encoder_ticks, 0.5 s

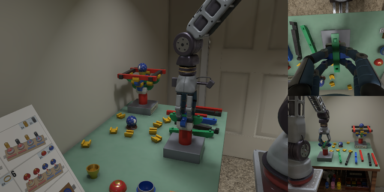R joints 17 6 135 0 41 -105, 638 -101 929, -1 0 -100, 2 100 0, 12, tips 18 -14 146, 18 14 147, -18 15 146, -18 -13 146. Torso joints 345. Base. Camera 494 672 1263, 35 -88 -32, -93 -36 -2
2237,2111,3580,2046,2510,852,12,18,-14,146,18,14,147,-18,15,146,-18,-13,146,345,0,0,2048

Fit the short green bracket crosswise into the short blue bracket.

2237,2110,3580,2046,2510,852,19,18,-19,147,18,18,147,-18,19,146,-18,-17,147,345,0,0,2048
